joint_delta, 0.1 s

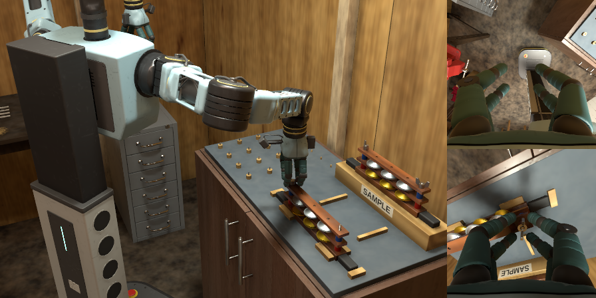R joints 74 124 -93 129 -94 72 148, 236 -481 115, 0 0 -100, 79 62 -1, 15, tips 18 -15 131, 19 16 130, -19 15 131, -19 -15 130. L joints 147 49 -122 121 -53 86 -30, 362 174 332, 0 0 -100, 0 -100 0, 40, tips 18 28 131, 19 -28 131, -19 -28 131, -19 28 131. Torso joints 712. Base. Camera -786 -1003 831, 71 52 -48, 58 -81 -2

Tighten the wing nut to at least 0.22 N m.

R505512531508522529494499t500499500i500499501m500501500r500500501 Li500500500m500500500r500501500 B500500500
